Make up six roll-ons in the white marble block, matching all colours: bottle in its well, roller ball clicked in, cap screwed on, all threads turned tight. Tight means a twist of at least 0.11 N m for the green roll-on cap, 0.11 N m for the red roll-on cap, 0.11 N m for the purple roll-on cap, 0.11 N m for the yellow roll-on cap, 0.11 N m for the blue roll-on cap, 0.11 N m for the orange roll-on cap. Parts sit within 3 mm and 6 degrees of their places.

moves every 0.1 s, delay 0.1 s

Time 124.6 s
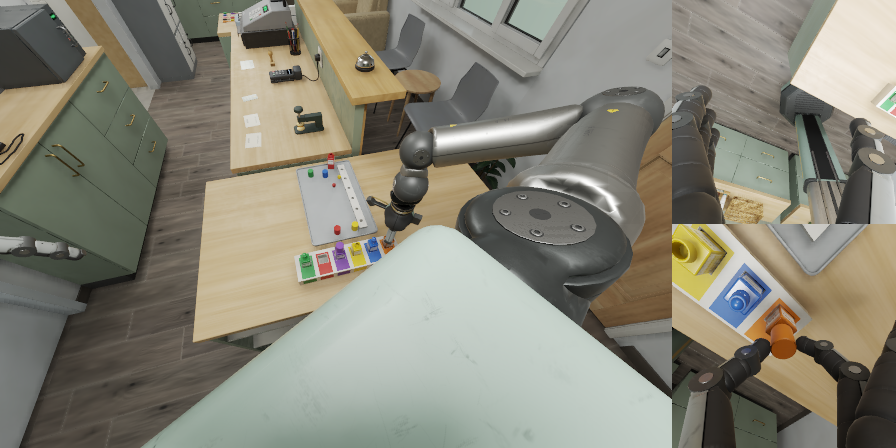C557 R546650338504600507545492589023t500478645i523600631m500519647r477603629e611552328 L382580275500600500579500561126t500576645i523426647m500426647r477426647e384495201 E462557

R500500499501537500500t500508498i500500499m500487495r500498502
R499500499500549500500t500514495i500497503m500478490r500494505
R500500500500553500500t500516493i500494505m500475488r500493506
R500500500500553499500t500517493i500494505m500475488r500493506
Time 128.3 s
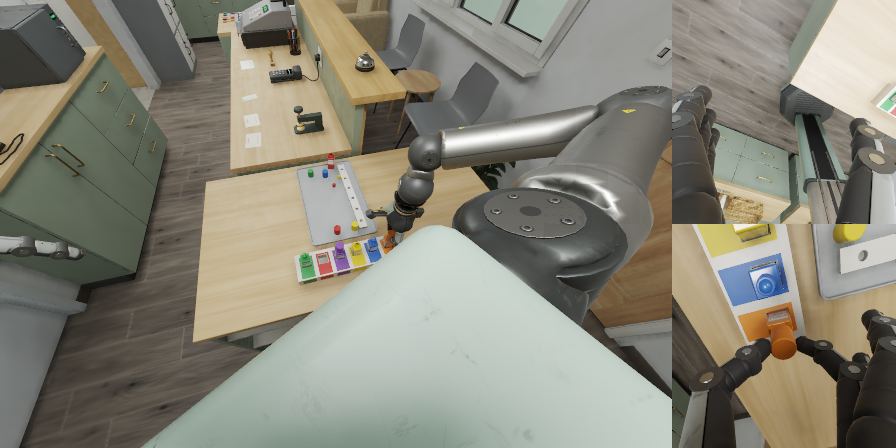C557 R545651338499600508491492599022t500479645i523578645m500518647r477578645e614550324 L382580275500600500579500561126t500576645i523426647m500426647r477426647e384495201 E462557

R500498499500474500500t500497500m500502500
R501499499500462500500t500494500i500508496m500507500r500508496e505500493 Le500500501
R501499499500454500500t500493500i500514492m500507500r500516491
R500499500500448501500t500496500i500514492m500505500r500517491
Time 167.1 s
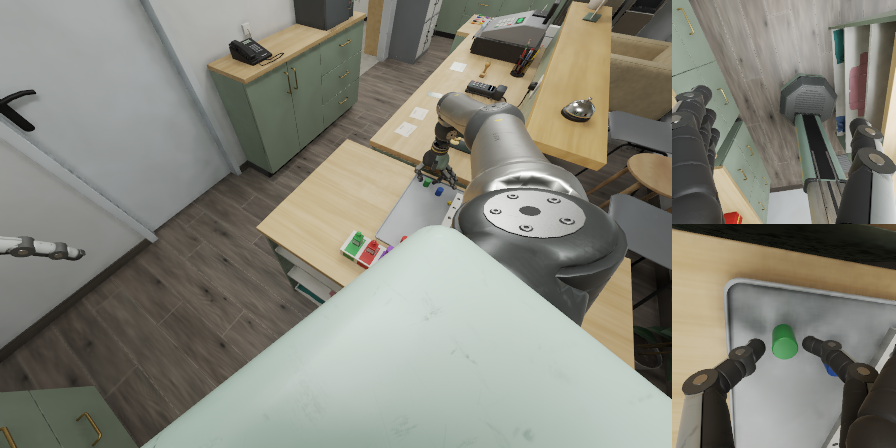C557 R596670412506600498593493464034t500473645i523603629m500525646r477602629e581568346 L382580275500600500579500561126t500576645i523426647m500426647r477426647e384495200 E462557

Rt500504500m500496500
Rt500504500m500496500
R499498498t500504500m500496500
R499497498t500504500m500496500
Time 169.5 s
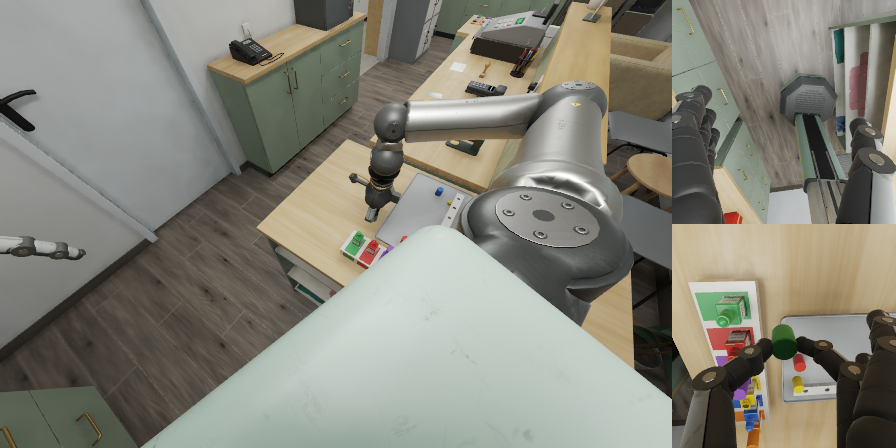C557 R530643349503600506546493588018t500481644i523581644m500518646r477580644e598554339 L382580275500600500579500561126t500576645i523426647m500426647r477426647e385495201 E462557

R478498479499487500500e477497515
R488501486499492500500i500501499e484499509
R496502493e493499504
R499502497e498499502
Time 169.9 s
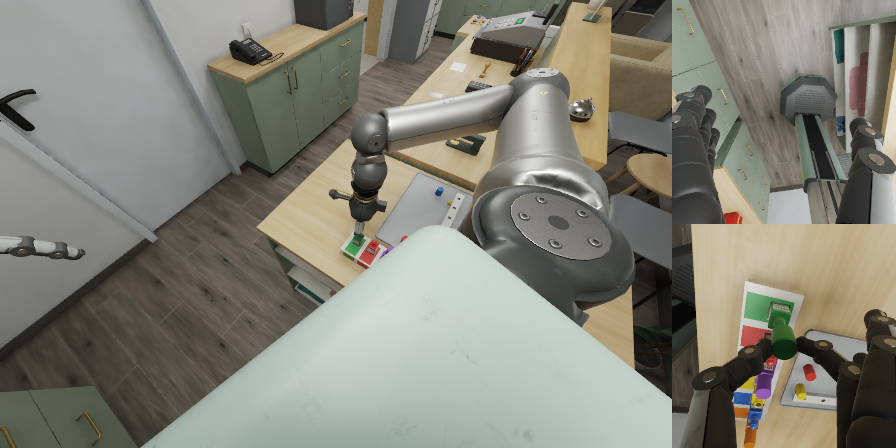C557 R520642340502600507525493596018t500481644i523580645m500517646r477578645e588553345 L382580275500600500579500561126t500576645i523426647m500426647r477426647e385495201 E462557

Ri500499500
hold
Ri500497501
R500499499500499500500
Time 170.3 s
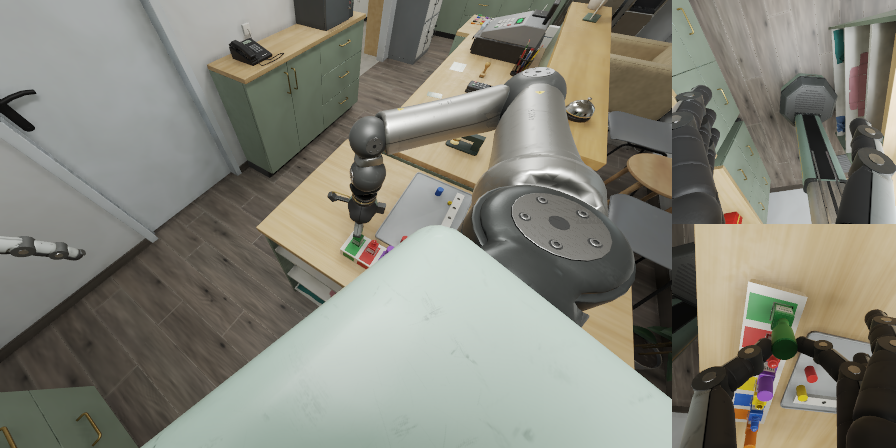C557 R520643339502600507525493597018t500481644i523580644m500517646r477578645e587553346 L382580275500600500579500561126t500576645i523426647m500426647r477426647e385495201 E462557

hold
R502502499500500500500
R503506500
R502509500500495500500e498498501
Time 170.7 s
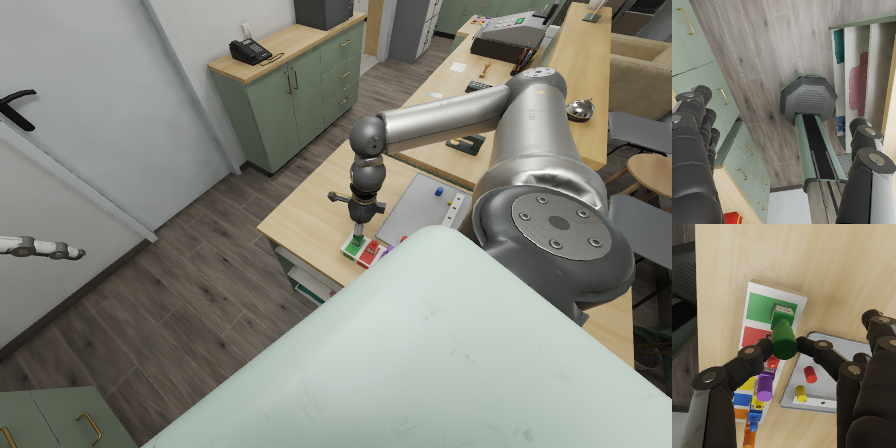C557 R520643339502600507525493597018t500481644i523578645m500517646r477578645e588553346 L382580275500600500579500561126t500576645i523426647m500426647r477426647e385495201 E462557

R501511500500488500500e499498501
R500511500500486501500e500502499
R501510499500488500500e501503500
R501506499501499500500e498503501
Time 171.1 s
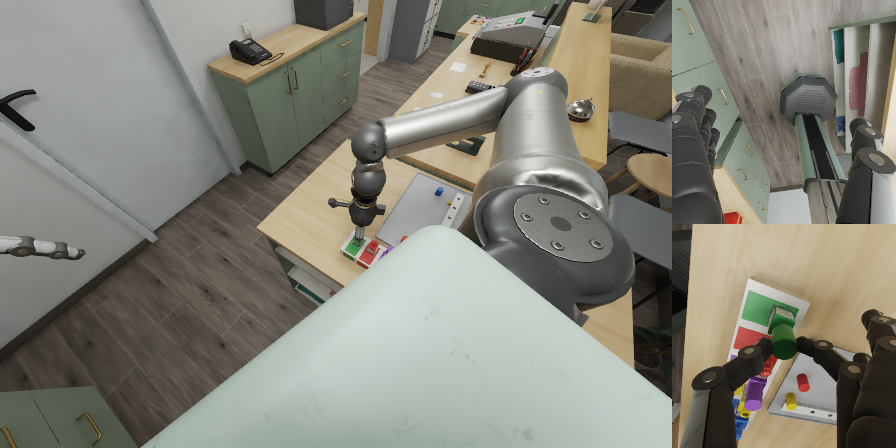C557 R520648340501600506511493599018t500481644i523578645m500517646r477578645e588553345 L382580275500600500579500561126t500576645i523426647m500426647r477426647e385495201 E462557

R500502499501515500500e496501503
R500500499500533500500e491496505
R500501499500547500500
R499501499500553500500e486492507
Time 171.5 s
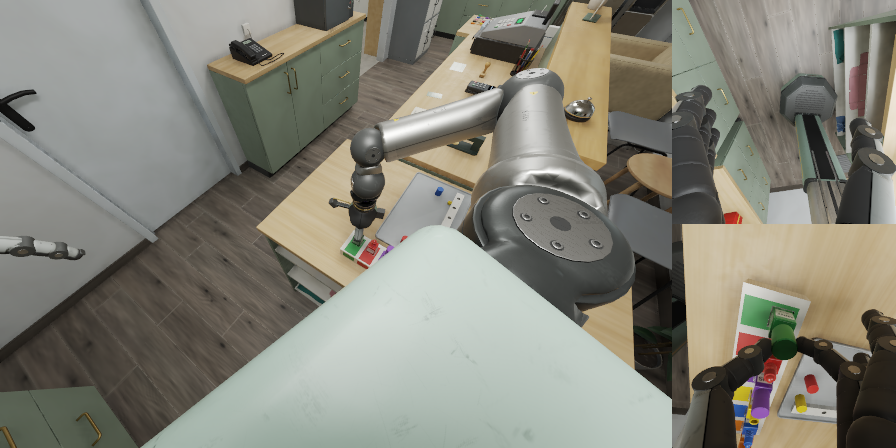C557 R520650340502600507531493595018t500481644i523578645m500517646r477578645e586553347 L382580275500600500579500561126t500576645i523426647m500426647r477426647e385495201 E462557

R500501500500555500500
R500500500500556499500e491496505
R500500500500556499500
R500501500501555500500
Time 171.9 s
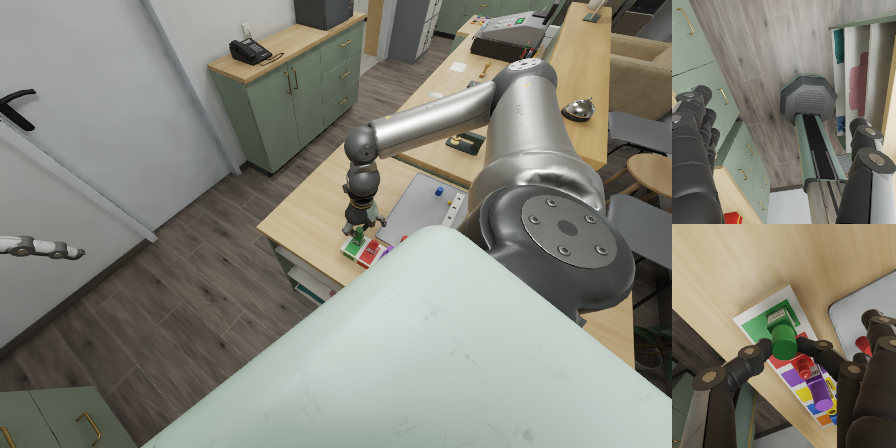C557 R520650340506600503590493542018t500482644i523578645m500518646r477578645e583550349 L382580275500600500579500561126t500576645i523426647m500426647r477426647e385495201 E462557

R501501500500555500500
R501500500500555500500e502500499
R501501500500555499500
R501501500500556499500
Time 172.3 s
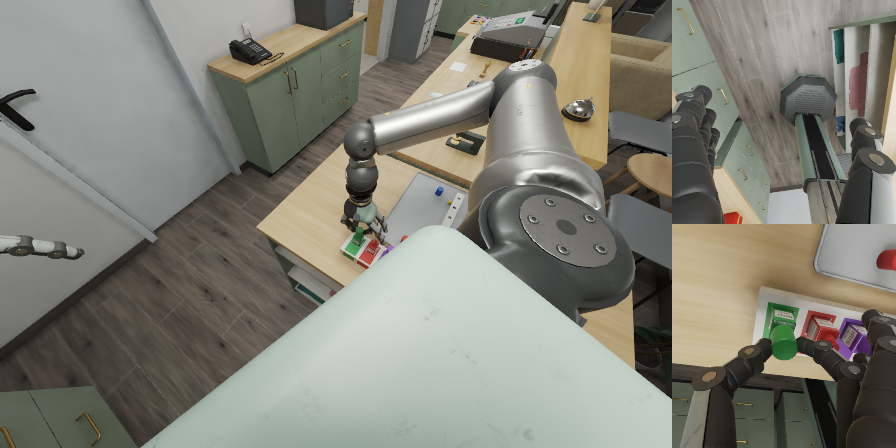C557 R520650340506600497592493461018t500482644i523578645m500518646r477578645e583551348 L382580275500600500579500561126t500576645i523426647m500426647r477426647e385495201 E462557

R501500500500555500500
R501501499500555500500
R501501499500554500500e508499496
R501500499500554500500
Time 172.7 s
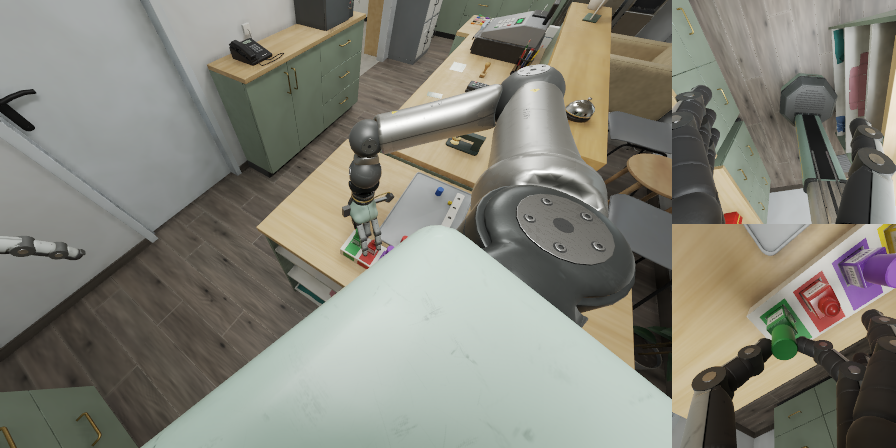C557 R520650340502600493532493405018t500482644i523578645m500518646r477578645e587552346 L382580275500600500579500561126t500576645i523426647m500426647r477426647e385495201 E462557

R501500499500555500500
R501501499500555499500
R501501499500555499500
R501500498500554500500
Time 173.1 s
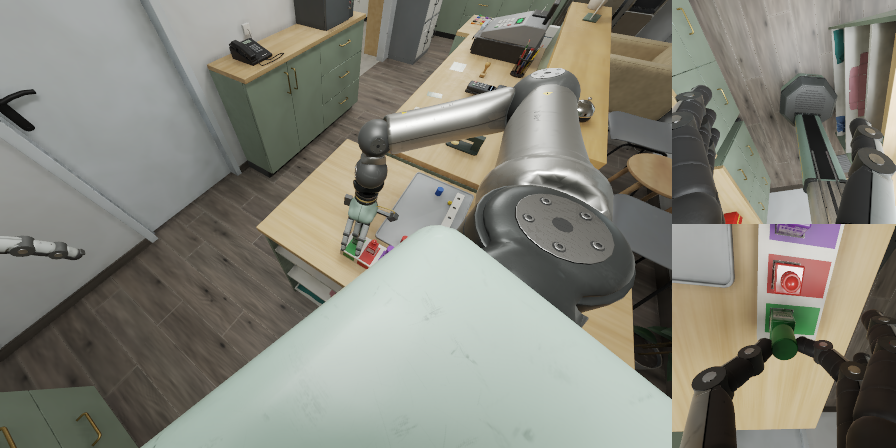C557 R520650340497600494451493413018t500482644i523578645m500518646r477578645e591553344 L382580275500600500579500561126t500576645i523426647m500426647r477426647e385495201 E462557

R501500498501555500500
R501501498501555500500e502500498
R501501498500555500500
R500500498500554500500
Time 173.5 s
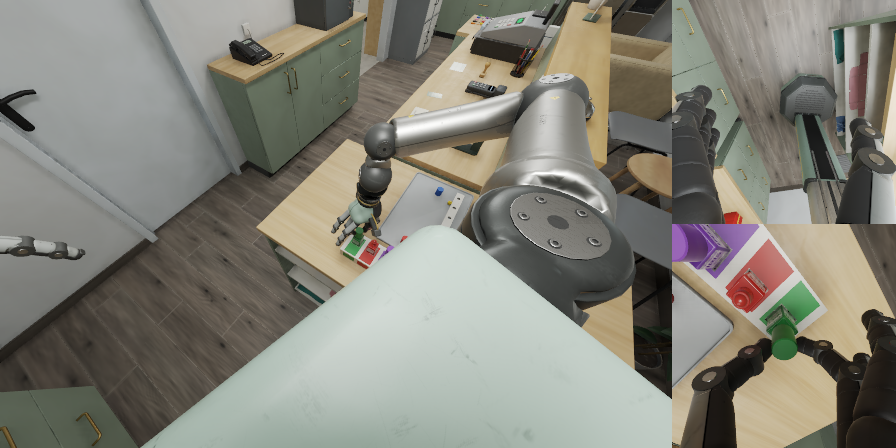C557 R520651340493600499403493478018t500482644i523578645m500518646r477578645e594553342 L382580275500600500579500561126t500576645i523426647m500426647r477426647e385495201 E462557

R500500498500555500500
R500501499500554500500
R500501498500554500500e490499506
R500500499500547500500
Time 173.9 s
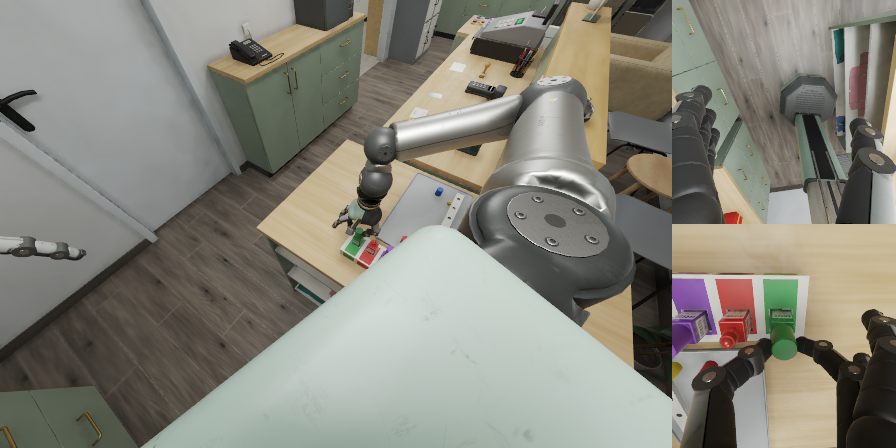C557 R521651340494600504418493557018t500482644i523578645m500517646r477578645e594554342 L382580275500600500579500561126t500576645i523426647m500426647r477426647e384495201 E462557

R500500499500534500500
R500500499500519499500
R500500499500508499500
hold
